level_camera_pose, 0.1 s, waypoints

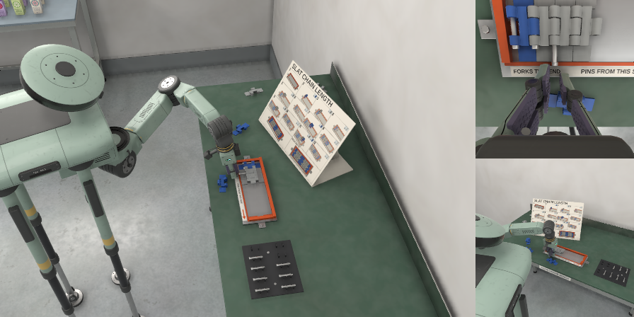R -26 1439 1277, 17 98 3, 14 0 -99, 14. Base. Camera 2349, 0 73 68, 100 1 0
R493860569517598503514500401014 B500500500

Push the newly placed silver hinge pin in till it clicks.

R496859566502600500514500401014
